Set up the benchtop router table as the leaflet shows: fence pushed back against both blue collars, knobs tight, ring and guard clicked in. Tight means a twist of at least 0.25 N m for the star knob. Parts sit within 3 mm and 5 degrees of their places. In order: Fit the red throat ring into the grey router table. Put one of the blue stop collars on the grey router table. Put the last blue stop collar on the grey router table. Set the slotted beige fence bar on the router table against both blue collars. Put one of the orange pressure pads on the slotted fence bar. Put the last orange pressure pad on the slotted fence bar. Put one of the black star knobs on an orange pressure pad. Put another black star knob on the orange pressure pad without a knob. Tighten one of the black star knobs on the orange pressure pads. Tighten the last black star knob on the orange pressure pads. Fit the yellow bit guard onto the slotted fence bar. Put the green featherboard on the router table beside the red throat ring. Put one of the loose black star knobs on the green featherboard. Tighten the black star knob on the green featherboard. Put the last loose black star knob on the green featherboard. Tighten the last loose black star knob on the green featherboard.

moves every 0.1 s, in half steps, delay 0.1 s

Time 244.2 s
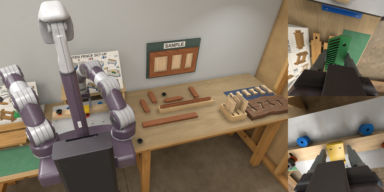C538 R401750537500600500597500526068e434649493 L310739506500600500527500404057e346640463

R564448515
R573468519500500500500
R569488518
R553498513
R537498509
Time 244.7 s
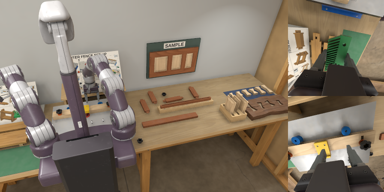C538 R416741541500600500597500526068e444640493 L311739506500600500527500404057e346640463

R519498503
hold
hold
hold
B500498500
B498492500
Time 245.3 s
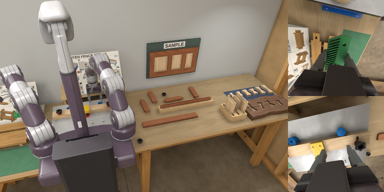C538 R419741542500600500597500526068e446640493 L310739506500600500527500404057e346640463

B496483500
R510498499 B494474500
B492466500
B490458500
B489451500
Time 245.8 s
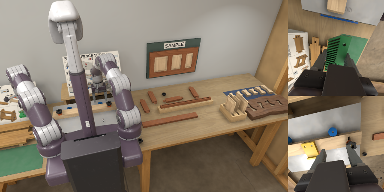C538 R430741542500600500597500526068e458640494 L321739507500600500527500404057e358640463

B488445500
B487441500
B486437501
B485434501
B484432500
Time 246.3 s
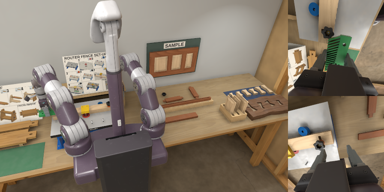C538 R461741544500600500597500526068e489640496 L352739508500600500527500404057e388640465

B484432500
B485433500
B486435500
B486439500
B487444500
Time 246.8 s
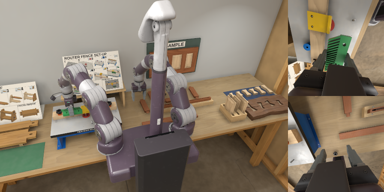C538 R499741546500600500597500526068e526640498 L390739510500600500527500404057e425640467

B489450500
B490456500
B491463500
B493471500
B496480500
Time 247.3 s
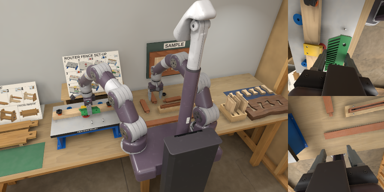C538 R526741547500600500597500526068e552640499 L417739511499600500527500404057e452640468

B498489500
L495500497501500498500
L495500497
hold
hold
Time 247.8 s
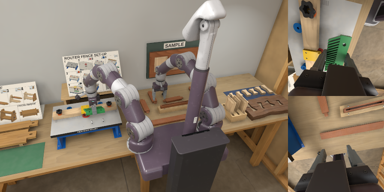C538 R531741548500600500597500526068e558640500 L422739512500600500527500404057e458640469

hold
hold
hold
hold
R512480500 L507514497
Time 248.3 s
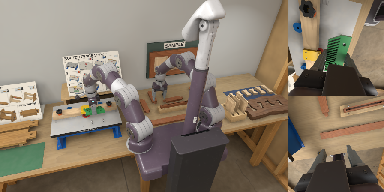C538 R531741548500600500597500526068e558640499 L422739512500600500527500404057e458640469

R527464506 L511528498
R560472515 L514536497
R586488522 L513536499500502500500
R594496528 L508530498
R591500525 L504520498
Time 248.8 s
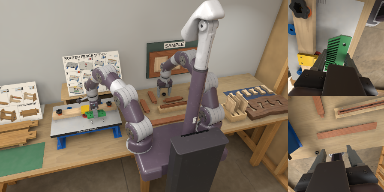C538 R542736551500600500597500526068e565636499 L424747511500600500526500403057e457644471

R575506520 L501508498
R558514514
R533518507
R515518503
R506514499
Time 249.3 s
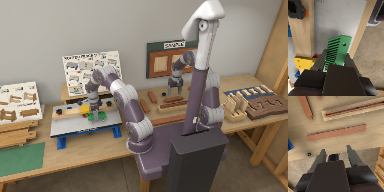C538 R560739556500600499597501526068e573637503 L424750511500600500526500403057e457646471

R503506499
hold
hold
R502500497
hold
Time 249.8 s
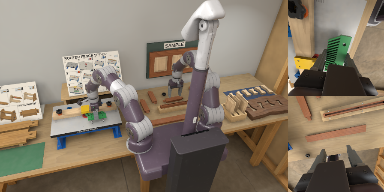C538 R560741556500600500597500526068e573638504 L424750511500600500526500403057e457646471

hold
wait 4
L501506498
L498514499503498499500
L497518498
L498518499
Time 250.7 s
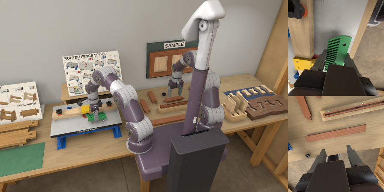C538 R560741556500600500597500526068e573638504 L424752511501600500526500404057e456647472

R501498498 L503518499
L504516498
L501508498
L501502498
hold
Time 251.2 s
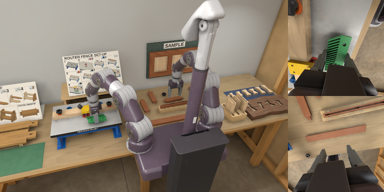C538 R560741556500600500597500526068e573638504 L424757511501600501527500404057e455650473

hold
L503506499
L503516499
L501518498
L501514498
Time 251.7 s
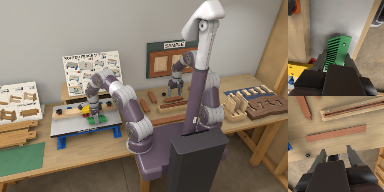C538 R560741556500600500597500526068e573638504 L424759511501600501527500404057e454652473

hold
hold
L501500498500500500515
L501500498
hold
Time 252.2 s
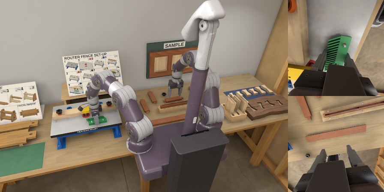C538 R560741556500600500597500526068e573638504 L424761511501600501527500404069e454653474

hold
L504494498
L507474497500498500500
L515454495500492500484
L543450492500476500500
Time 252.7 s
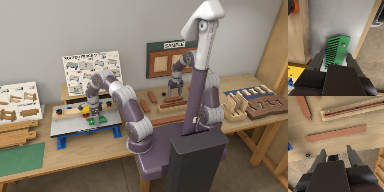C538 R560741556500600500597500526068e573638504 L424758511501600501528500404072e454652473

L574460488500458500500
L592476486500446500500
L601490484499440497500
L604498484499438497500
L604500484499438497500
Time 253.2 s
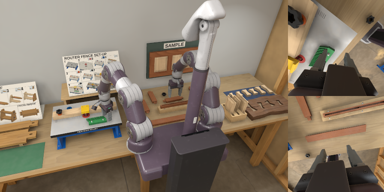C538 R560741556500600500597500526068e573638504 L446751508500600501567501425056e466639471

L604500484499440497500
L604500484499440497500
L601502484499438497500
L596506484499438497500
L588514485501440498500
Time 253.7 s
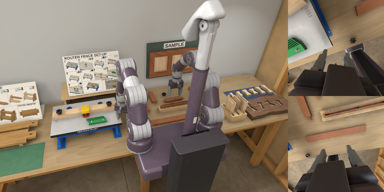C538 R560741556500600500597500526068e573638504 L472751504499600500597501474056e481634470

L581522486502440497500
L572532487500438496500
L561540490499438497500
L551550490499440497500
L543560492502440497500
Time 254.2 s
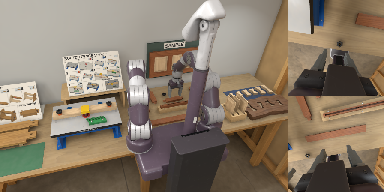C538 R560741556500600500597500526068e573638504 L491760501499600500595501530056e493637473

L532566495502442497500
L522570495501444498500
L513566494501452498500
L508558495501460498500
L504546498501470498500
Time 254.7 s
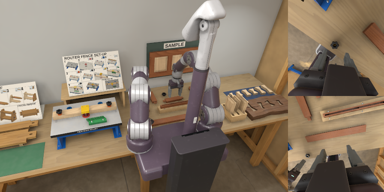C538 R560741556500600500597500526068e573638504 L498777500500600500569500572056e497651482

L501532498502480501500
L499514497502490501500
L499504497
hold
hold
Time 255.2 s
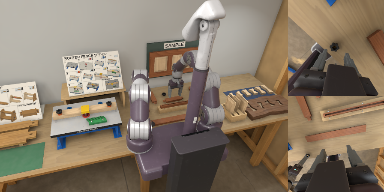C538 R560741556500600500597500526068e573638504 L498783500500600500559500580056e498657485

hold
hold
hold
L498498499
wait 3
L495524492
L493550488498498499500
L495562490
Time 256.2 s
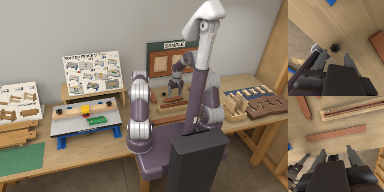C538 R561741556500600500597500526068e573638504 L497787499500600500559500581056e497659486

Re499500502 L498562496e496560509
Re499498502 L499548497e497550501
Re499498502 L500528496e498532499
L501512498
hold
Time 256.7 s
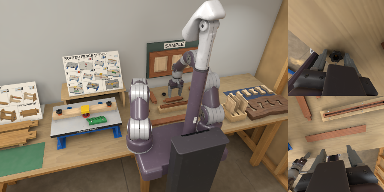C538 R560741556500600500597500526068e573638504 L496800498500600499559501581056e497673488

hold
L499498497
L499498497500500500460
L499498497500500500460
L499498497500500500460
hold
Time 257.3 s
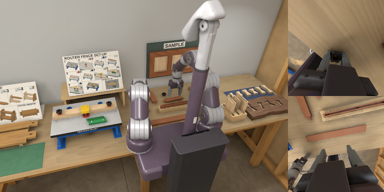C538 R560741556500600500597500526068e573638504 L496800498500600499559500581035e497673488

L501496498
L501484498
L499468497e501474487
L499452497
L501440498
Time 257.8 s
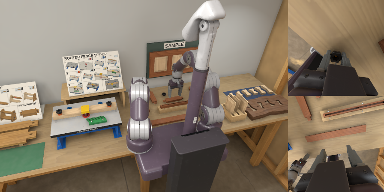C538 R560741556500600500597500526068e573638504 L496795498500600500559500581035e497670487

L501436498
L499440497
L498452499
L500468500
L500484500
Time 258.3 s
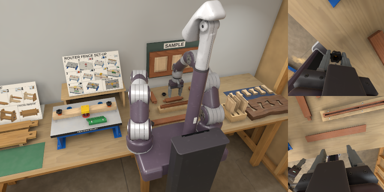C538 R560741556500600500597500526068e573638504 L496781498500600500559500581035e497656482

L499494497
hold
hold
L501472498500486500500
L500444500500470500500
L496420500500454500500
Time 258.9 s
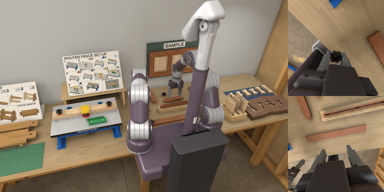C538 R560741556500600500597500526068e573638504 L496777498500600499555500583035e497652480

L490406501500442500500
L481406504499436502500
L469416511497436501500
L453430517498436499500
L441444521500436500500
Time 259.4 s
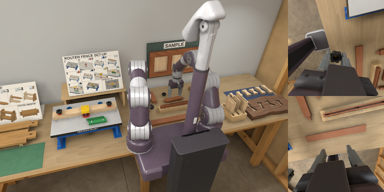C538 R560741556500600500597500526068e573638504 L493755500500600500507500600035e494635469

L429458525499436502500
L418472528499436502500
L407484533501436503500
L399492535501438503500
L396496533501438503500
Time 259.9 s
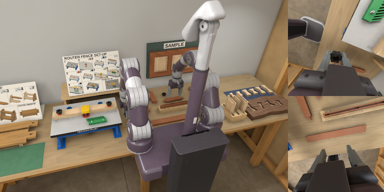C538 R560741556500600500597500526068e573638504 L473745508501600499449501586035e484632468

L394498527501436503500
L393498514501436503500
L393498500502436504500
L395498482502436504500
L399496465501438503500
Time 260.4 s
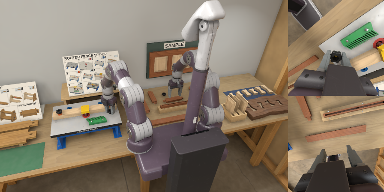C538 R560741556500600500597500526068e573638504 L445745514501600499410501543035e469639471

L402496456501440503500
L409498453501444503500
L426506459499450502500
L447514471499458502500
L471520482501468503500
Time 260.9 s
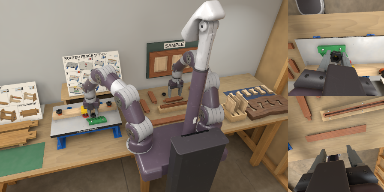C538 R560741556500600500597500526068e573638504 L420745505501600499400501492035e456643466

L489522491501478503500
L498514496
L501504498500496500500
hold
hold
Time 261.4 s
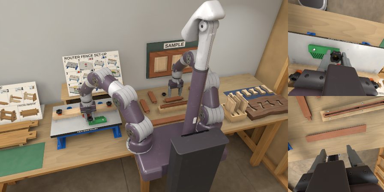C538 R560741556500600500597500526068e573638504 L416750503500600499403500474035e453646466

hold
hold
L504496498
hold
hold
L503498499
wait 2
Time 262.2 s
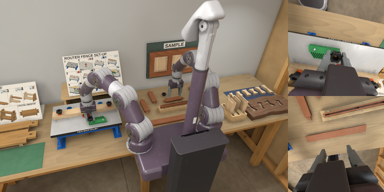C538 R560741556500600500597500526068e573638504 L416750503500600499403500474035e453646466

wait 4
L503504509
L506512520
L505514515
L504512505
L503510499503500499500
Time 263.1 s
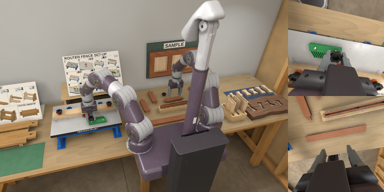C538 R560741556500600500597500526068e573638504 L417752506500600499403500474035e453648468

L502512497
L502512497
L501510498
hold
L501502498
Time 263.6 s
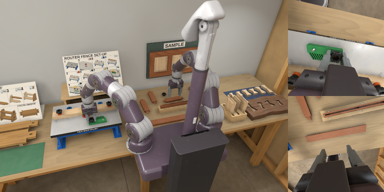C538 R560741556500600500597500526068e573638504 L417755506501600500403501474035e452650469

hold
hold
L501502498500544500500
L501502498500590500500
L501502498499606502500
L501502498499606502500
